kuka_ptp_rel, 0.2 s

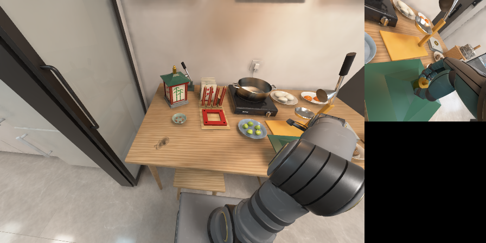R joints -1 7 -48 107 -5 32 18, 385 -335 149, 2 0 -100, 51 -86 2, 19, tips 13 23 104, 21 54 105, 5 54 105. Torso joints 389. Base. Head 6 46. Camera 20 166 613, 69 7 -72, 10 -100 0

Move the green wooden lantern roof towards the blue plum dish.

PTP_REL {A1 1.92, A2 4.38, A3 0.74, A4 3.43, A5 8.15, A6 -6.60, A7 -6.51}
GRIP(4.2)
